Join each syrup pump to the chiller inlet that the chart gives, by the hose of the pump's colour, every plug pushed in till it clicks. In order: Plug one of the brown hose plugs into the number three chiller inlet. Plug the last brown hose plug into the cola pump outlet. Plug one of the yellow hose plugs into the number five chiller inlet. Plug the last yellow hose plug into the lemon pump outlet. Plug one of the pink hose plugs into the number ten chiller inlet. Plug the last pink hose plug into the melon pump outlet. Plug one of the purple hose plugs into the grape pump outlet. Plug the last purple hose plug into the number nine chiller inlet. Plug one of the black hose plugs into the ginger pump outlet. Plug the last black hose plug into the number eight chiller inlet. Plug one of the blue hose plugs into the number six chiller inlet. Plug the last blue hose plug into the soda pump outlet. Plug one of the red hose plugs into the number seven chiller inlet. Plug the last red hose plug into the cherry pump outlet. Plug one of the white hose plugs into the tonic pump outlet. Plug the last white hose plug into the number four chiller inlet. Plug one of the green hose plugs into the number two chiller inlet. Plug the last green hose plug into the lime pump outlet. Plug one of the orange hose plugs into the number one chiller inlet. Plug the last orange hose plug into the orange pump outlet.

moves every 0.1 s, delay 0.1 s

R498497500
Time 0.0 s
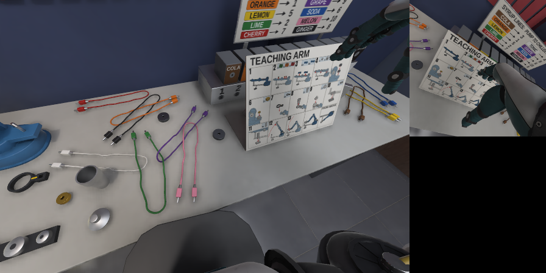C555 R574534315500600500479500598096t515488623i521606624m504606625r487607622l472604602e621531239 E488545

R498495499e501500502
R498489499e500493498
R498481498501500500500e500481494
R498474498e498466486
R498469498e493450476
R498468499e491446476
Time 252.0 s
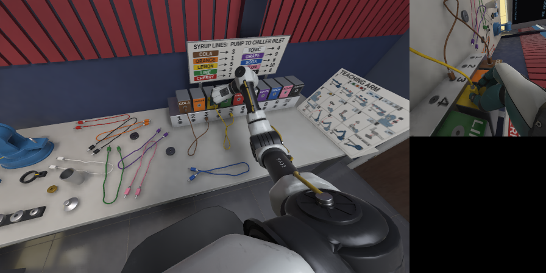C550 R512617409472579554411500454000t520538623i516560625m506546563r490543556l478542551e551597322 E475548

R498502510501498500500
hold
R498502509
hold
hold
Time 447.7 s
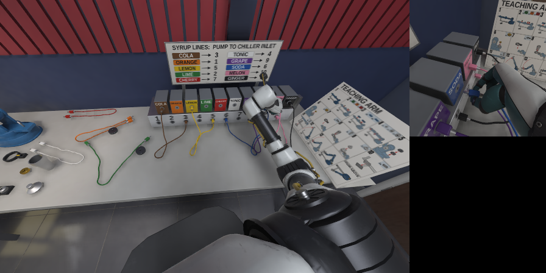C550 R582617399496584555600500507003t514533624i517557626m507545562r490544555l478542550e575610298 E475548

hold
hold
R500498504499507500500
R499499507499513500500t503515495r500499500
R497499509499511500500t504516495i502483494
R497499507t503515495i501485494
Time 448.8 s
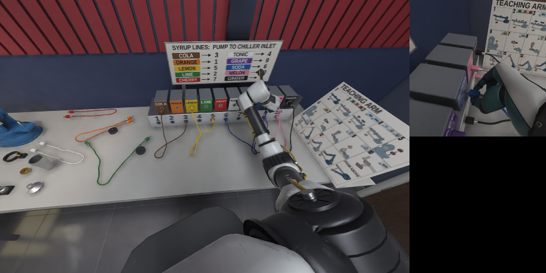C550 R582617404503585553600500494003t515533623i516558626m507545562r490543556l478542550e564610306 E475548

R499498505t504521492i504478490
R498498505t505524491i503474488
Rt508527489i502472486
Rt510528487i503471484
Rt511530486i505470483
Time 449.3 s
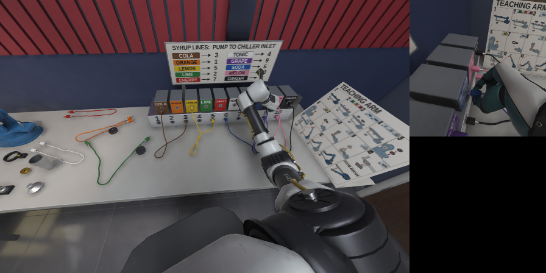C550 R582617405503585553600500494000t511535623i517555625m507545562r490543556l478542550e562609307 E475548

hold
hold
R499499497
R499499492t512531485i506471484
R500499488
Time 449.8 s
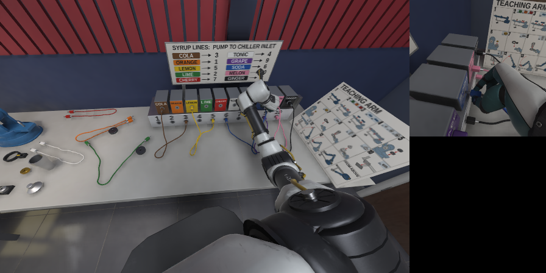C550 R582617404503584553600500495001t512534623i516556625m507545562r490543556l478542550e563610306 E475548

R500497487t510525489i505477489r499501500
R500497491t507518494i503484494r499501499
Rt503514495i502487495
Rt500514495
Ri502485494
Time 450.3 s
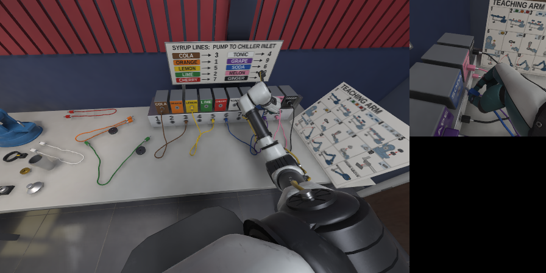C550 R582617400503584554600500495003t520533624i516558626m507545562r489544555l478542550e566611303 E475548

hold
hold
R500498498t499514495r500500501
R500498497
hold
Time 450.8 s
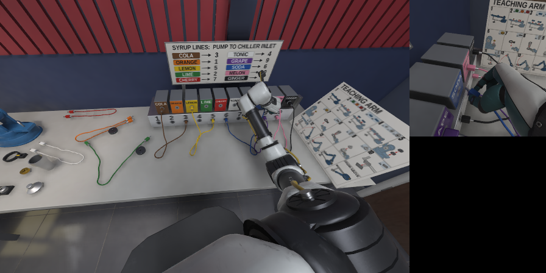C550 R582617400503584553600500495004t519533624i516558626m507545562r490544555l478542550e567611303 E475548

R500498498
hold
hold
hold
Rt499514495
R500498499500499500500
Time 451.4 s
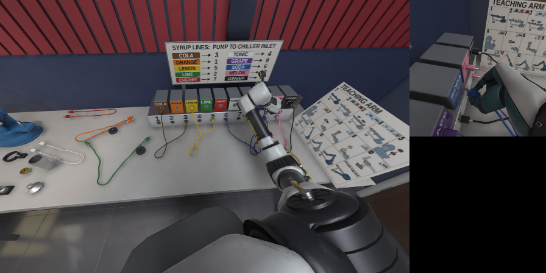C550 R582617400503584553600500495004t518533624i516558626m507545562r490543556l478542550e567611303 E475548

R500497499499494500500
R500497500497488500500
R500497501496485500500
R501497501496484501500
R500497502497483501500
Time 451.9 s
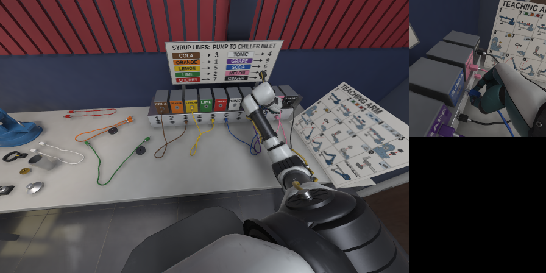C550 R582617400496586550600500508004t516533623i516558625m507545562r490543556l478542550e572609301 E475548

R501497501497484500500t501516495i503483493
R500497500498489500500
Rt501515495i503485494
hold
hold
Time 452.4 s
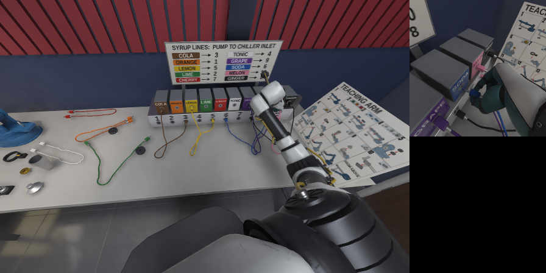C550 R582617401485588545596501528004t515532624i516557625m507545562r490543556l478542550e582604298 E475548

hold
hold
hold
hold
R499498500501506500500
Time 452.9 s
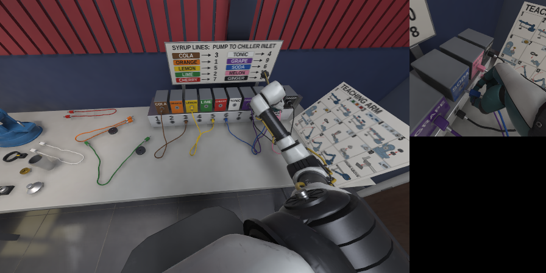C550 R582617401485588545596501528004t515533624i517557625m507545562r490543556l478542550e582604298 E475548

R499499500501511500500
R498499500501513499500t504517495i502483494
R498499500501513499500t503515495i501485494
hold
hold
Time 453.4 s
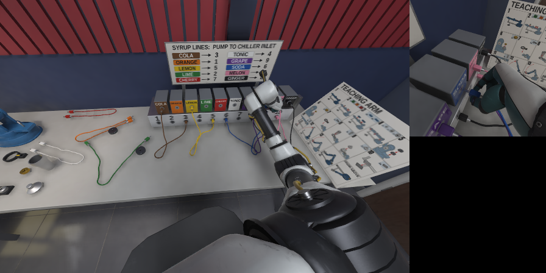C550 R582617401494587548599501511004t515533624i516557625m507545562r490543556l478542550e573608302 E475548

R500498498500501499500
hold
R499498499
hold
hold
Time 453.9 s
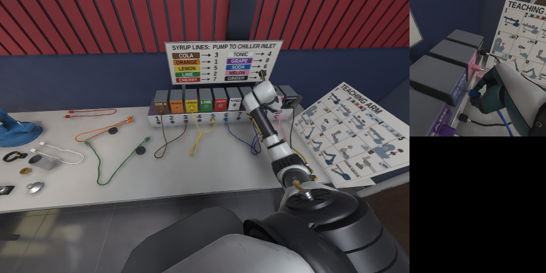C550 R582617401496588548600500509004t515532624i516557625m507545562r490543556l478542550e571608303 E475548

R499497499500497501500
R499497499500494501500
R500497501
R499498503
R498498505500499500500
